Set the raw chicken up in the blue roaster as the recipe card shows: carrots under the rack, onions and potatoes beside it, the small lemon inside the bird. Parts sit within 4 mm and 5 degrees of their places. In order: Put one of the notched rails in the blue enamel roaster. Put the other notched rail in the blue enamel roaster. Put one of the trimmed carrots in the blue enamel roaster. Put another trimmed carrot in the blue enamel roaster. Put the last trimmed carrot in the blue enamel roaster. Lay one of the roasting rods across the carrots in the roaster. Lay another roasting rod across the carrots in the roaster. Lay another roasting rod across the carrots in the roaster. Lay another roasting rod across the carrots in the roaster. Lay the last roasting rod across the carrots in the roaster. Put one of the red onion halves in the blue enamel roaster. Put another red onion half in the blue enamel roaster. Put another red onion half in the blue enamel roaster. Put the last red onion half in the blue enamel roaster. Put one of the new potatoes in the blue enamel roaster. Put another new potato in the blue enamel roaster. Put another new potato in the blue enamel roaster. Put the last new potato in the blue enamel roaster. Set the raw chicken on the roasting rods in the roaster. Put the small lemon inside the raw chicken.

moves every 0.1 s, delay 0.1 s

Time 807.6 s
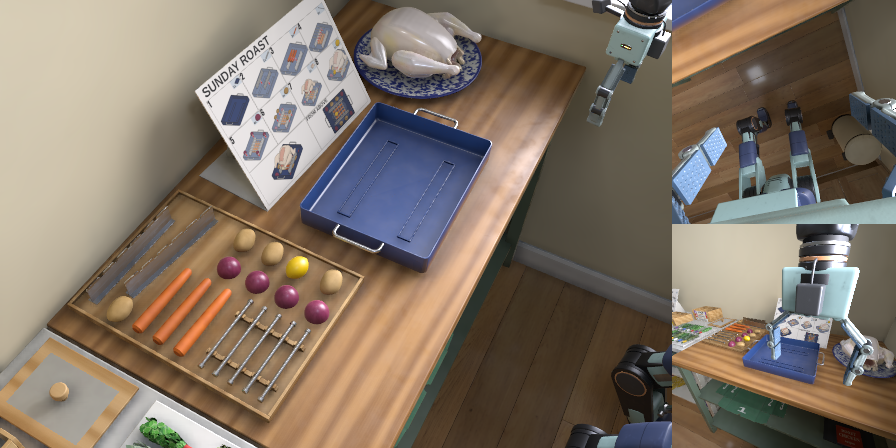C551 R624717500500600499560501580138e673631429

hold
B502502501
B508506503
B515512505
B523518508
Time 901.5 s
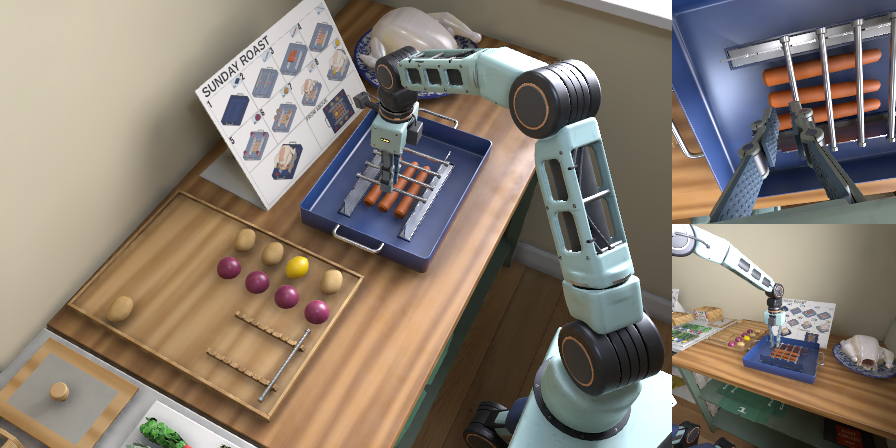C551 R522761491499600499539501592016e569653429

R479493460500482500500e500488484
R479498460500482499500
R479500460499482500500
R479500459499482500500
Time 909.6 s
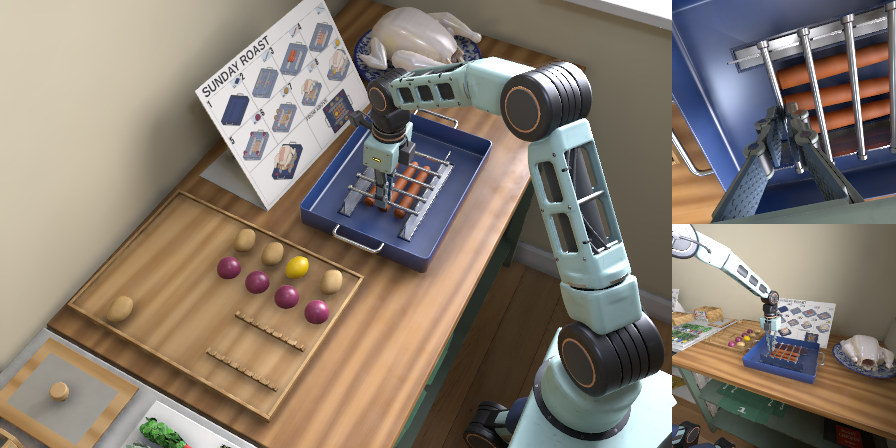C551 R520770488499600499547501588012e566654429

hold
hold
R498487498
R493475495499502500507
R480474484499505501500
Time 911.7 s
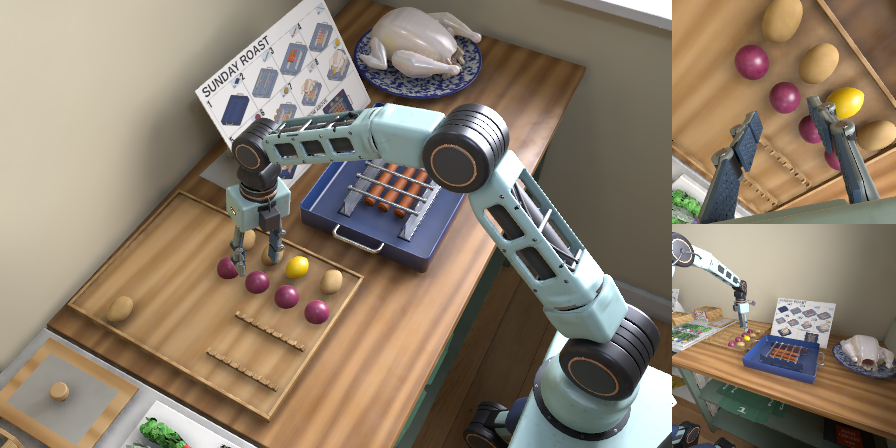C551 R458762442490599493584512553058e538658412

hold
hold
R498509500501500498500
R497519499502500496500
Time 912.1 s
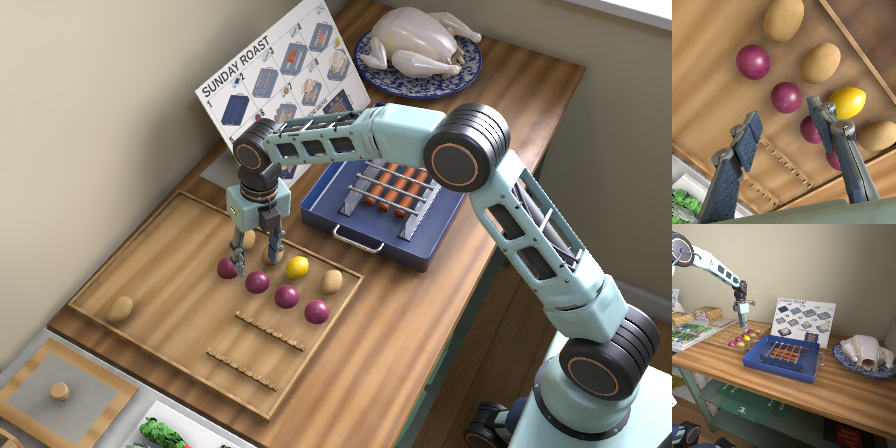C551 R458762442490599493584512553058e537659411

R497527498502500496500
R498527500
R500520500
R500513500
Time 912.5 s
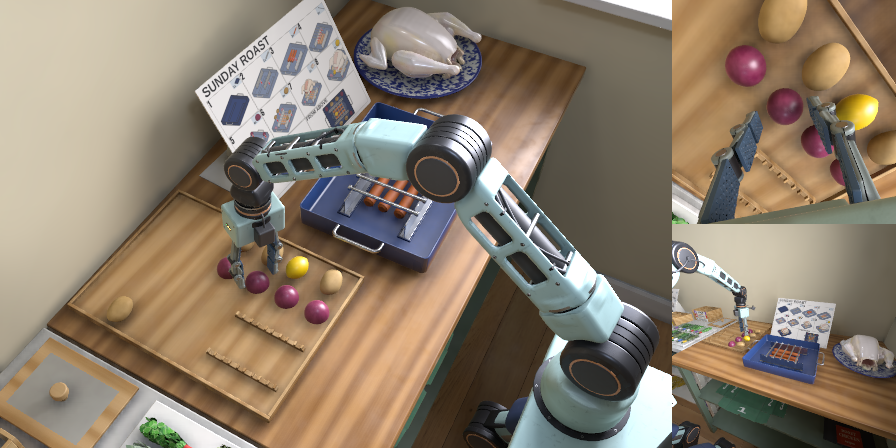C551 R457774442494600495585508553058e532664412

hold
R500501500
R500500500500500500481
hold
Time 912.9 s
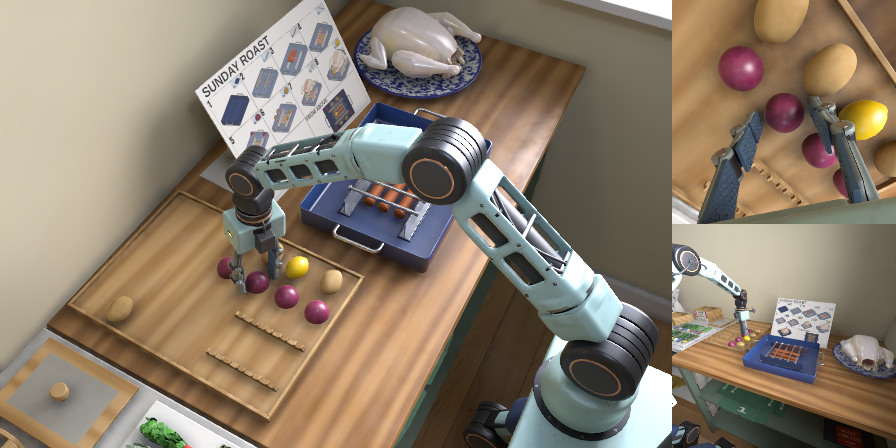C551 R457776442494600495585508553058e532665412

hold
hold
hold
hold
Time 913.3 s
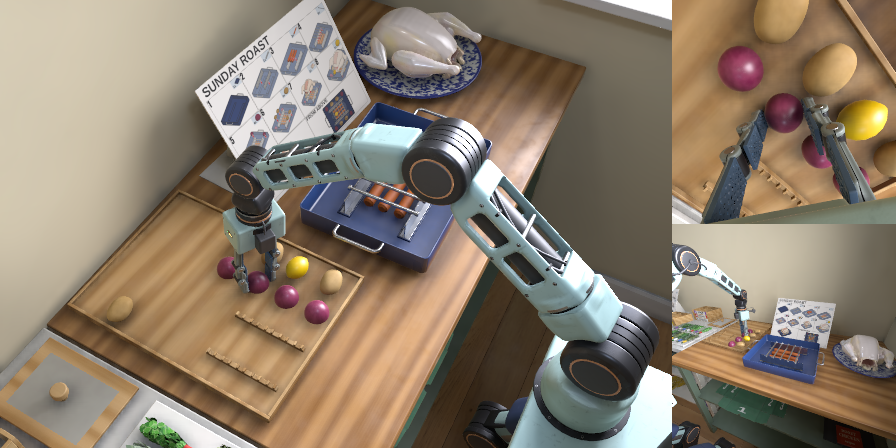C551 R457776442494600495585508553044e532665412

hold
R500500500500500500494
hold
hold
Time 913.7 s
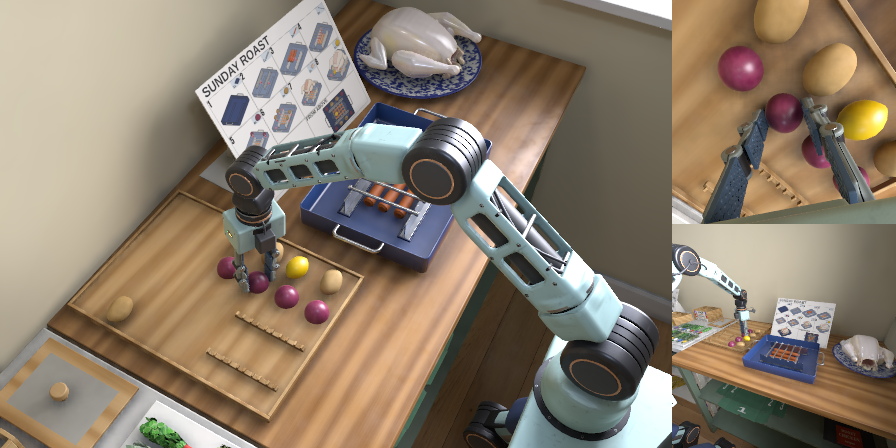C551 R457776442494600495585508553043e532665412

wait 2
R500493500
R501484501
R504471506500498500500
R509465513500496500500
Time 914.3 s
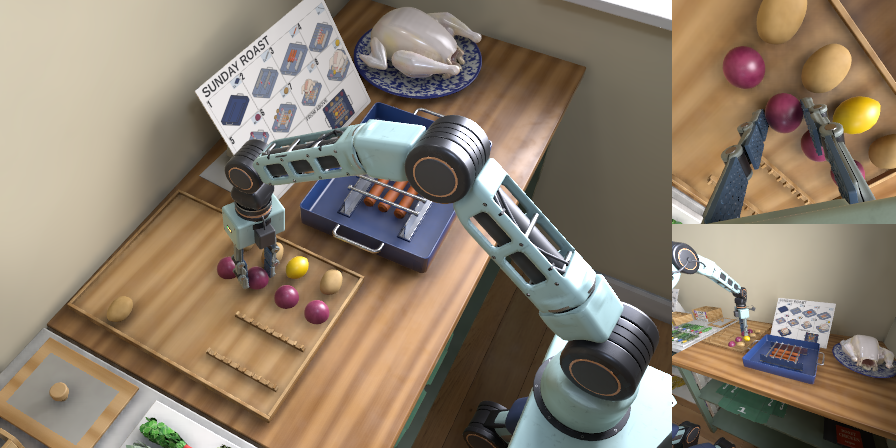C551 R458769443494600495584508554043e534662411

R517469525500492500500
R524480535500489500500
R527489542500487500500
R528495543500487499500
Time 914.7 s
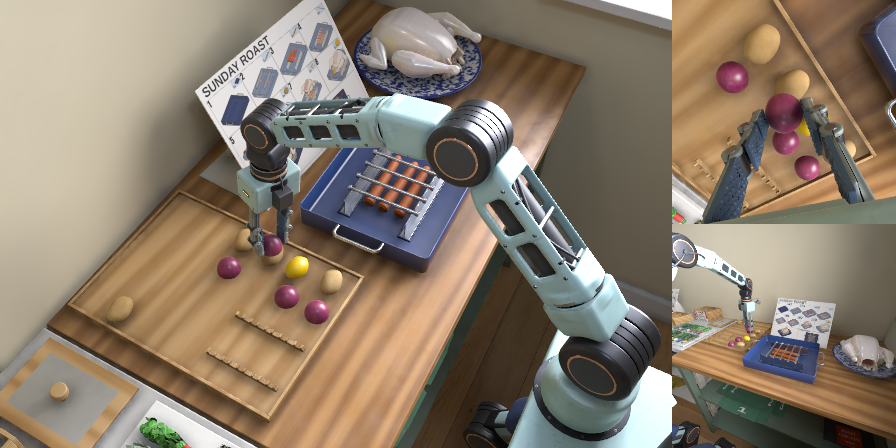C551 R467759457494600494575508566043e542659417

R528499542500487499500
R528501543500486500500
R528502543500486500500
R527506541501487500500
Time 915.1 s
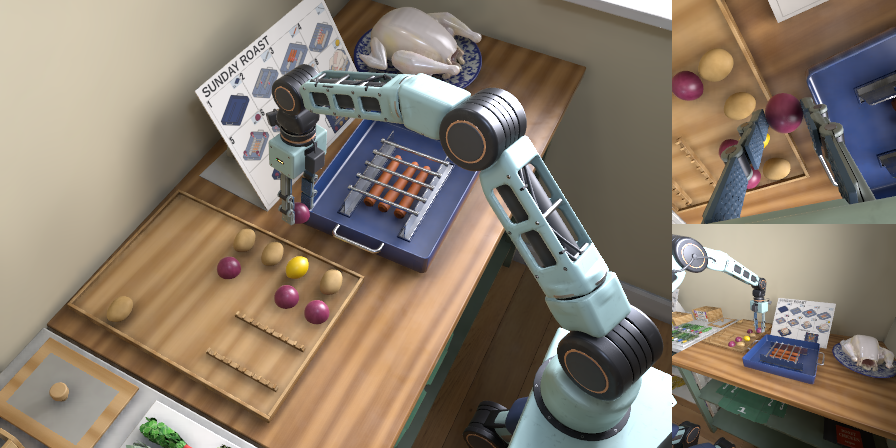C551 R478759474496600493561508579043e546662424

R525515538501488500500
R521522532501490500500
R512523519
R504519507e502510509
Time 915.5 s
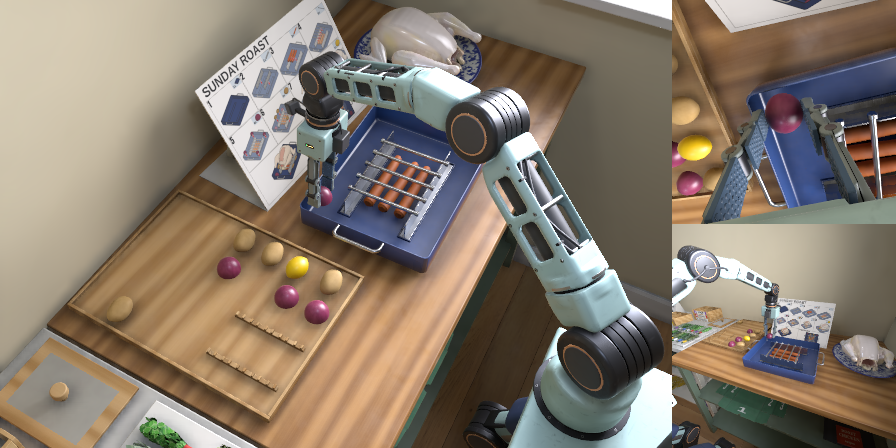C551 R488767489496600493547508588043e550670434

R500510500500499500500e501505504
Re500501501
R500500500500500500500
R500500500
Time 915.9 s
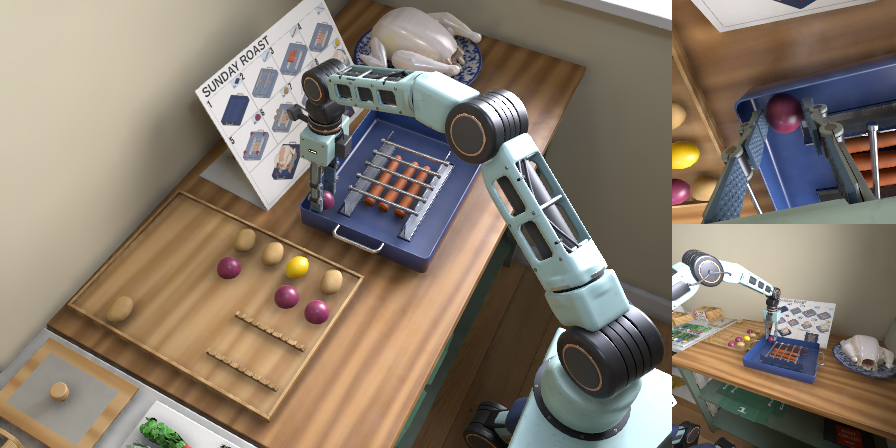C551 R489770489496600493547508588043e550671436

R500501500
R499506500
R500512500
R500515500
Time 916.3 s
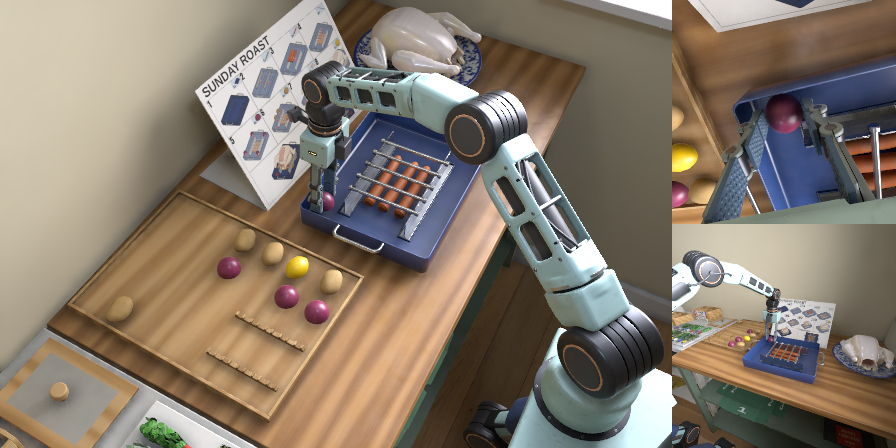C551 R488772490496600493547508588043e550672436

R500514500
R500511500
R500507500
R500503500
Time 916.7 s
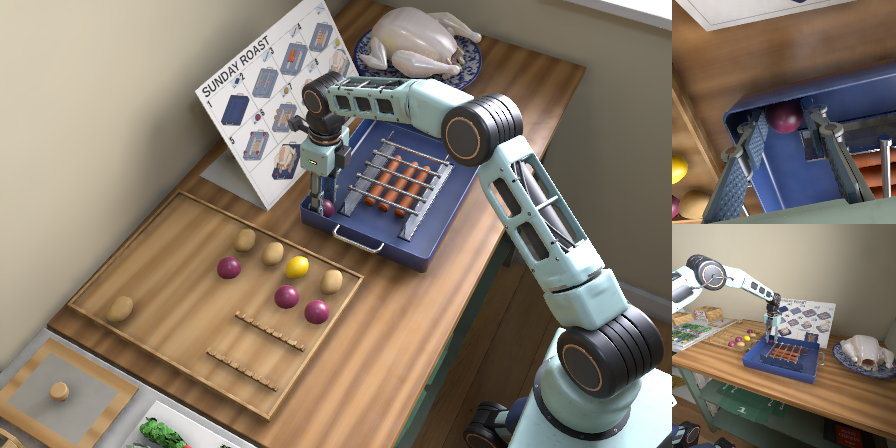C551 R489777490496600493547508588043e549674437

R500501500500501500510
R500500500500501500506
R500500500500500500500
hold
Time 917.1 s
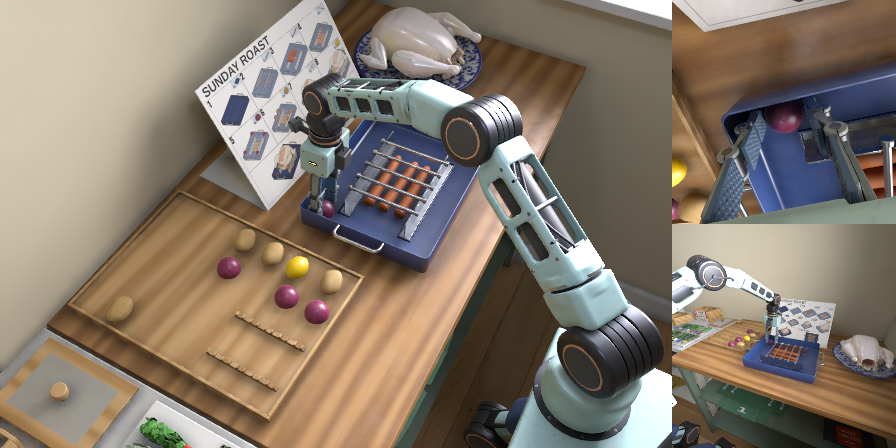C551 R489778490496600493547508588049e549675437

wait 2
R500489500
R500476498
R500467487500503500500
R500467474500506500503
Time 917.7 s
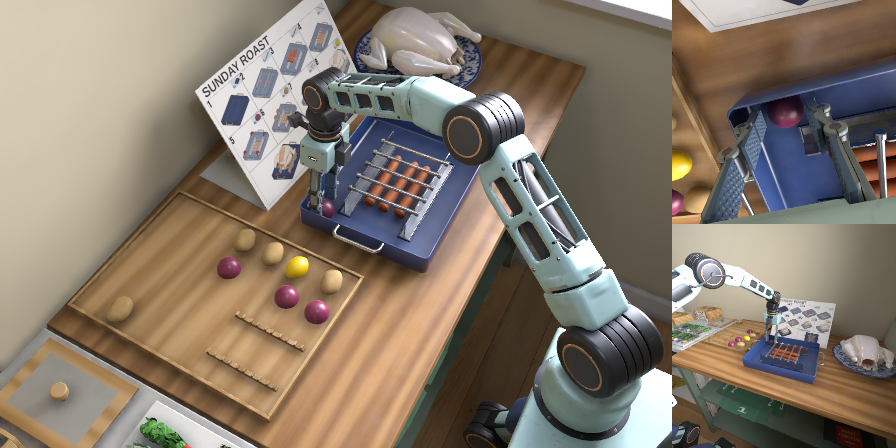C551 R489773489496600493547508588049e550672436

R499474462499509500500
R499484455498510500500
R500493452498511500500
R500497451499512501500
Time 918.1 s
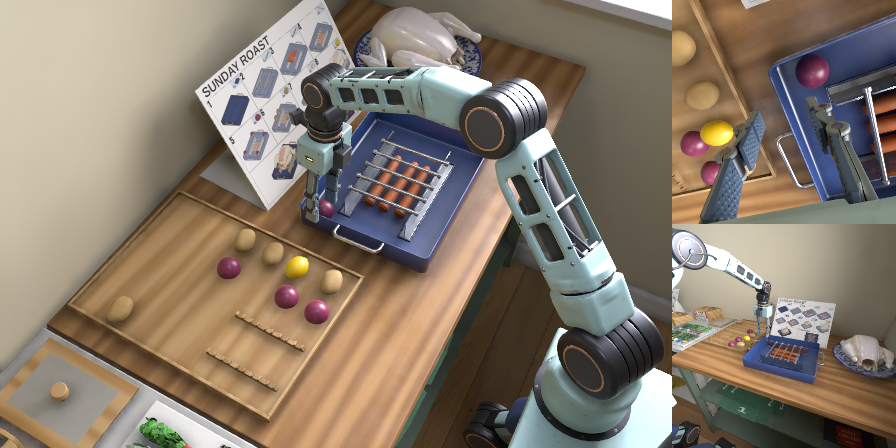C551 R488762474495600493558509581052e553658426

R499499451499511501500
R499500450498511501504
R499500451498512500500
R500500451499512500500
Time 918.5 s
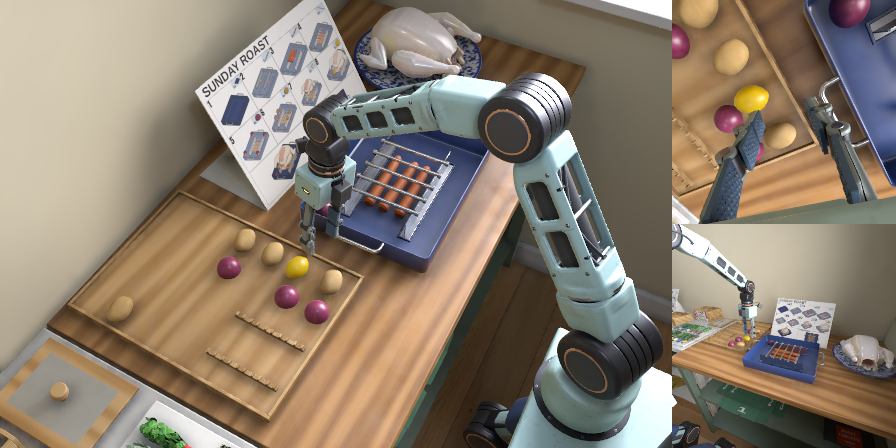C551 R488761449492599493573511568056e556645410

R499501451499511501500
R499502455498510501500
R500502467498507500500
R500503478499504500500
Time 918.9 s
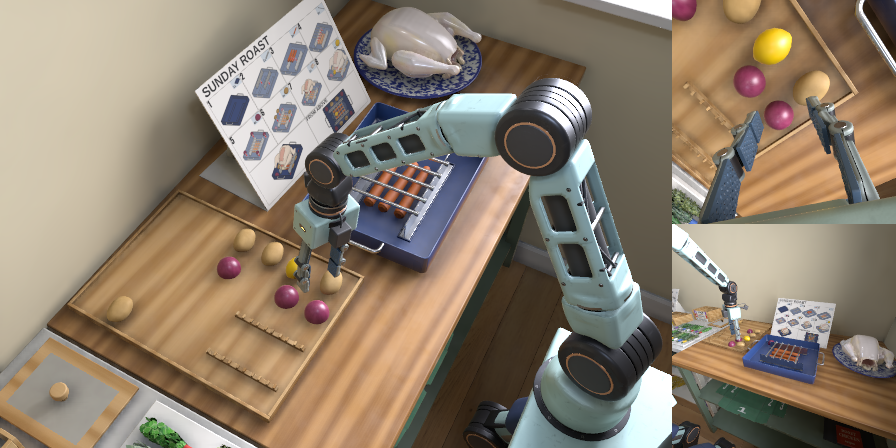C551 R488761431490599493582512556056e558641402

R499502490
R500501497499501500500
hold
R500500501500500500500
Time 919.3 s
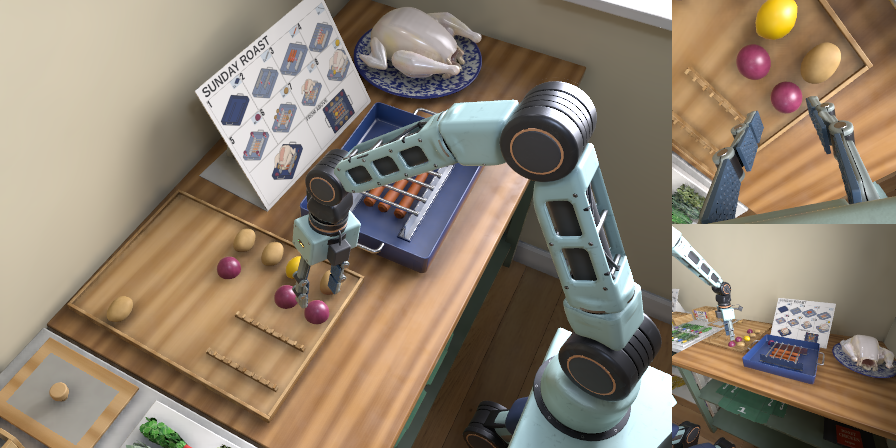C551 R488762425490599493584513552056e558640399

R500501500
R499509500501500498500
R498519499502500496500
R497526499502500497500
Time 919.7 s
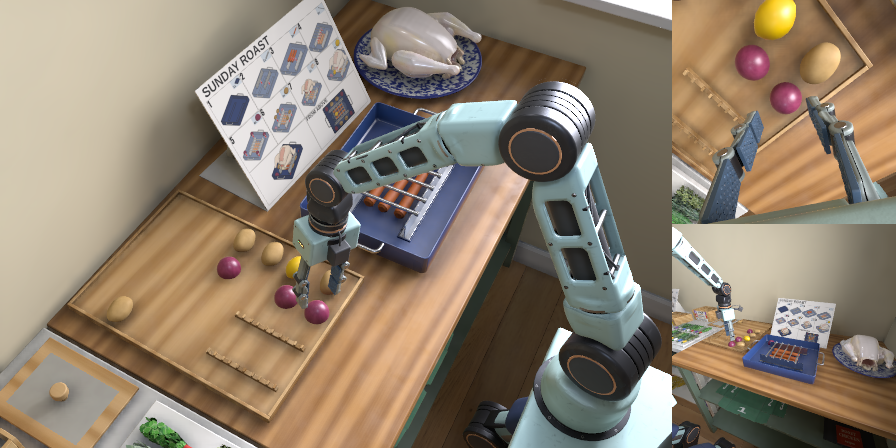C551 R488764425491599493585511552056e557640400

R499526500e487511510
R500520500
R500513500
hold
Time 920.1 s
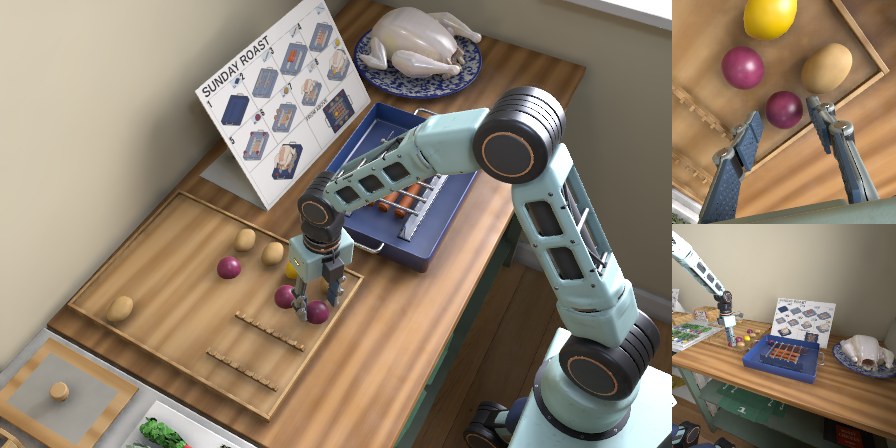C551 R487774425494600495585508552056e551645403

R500501500
hold
R500500500500500499483
hold
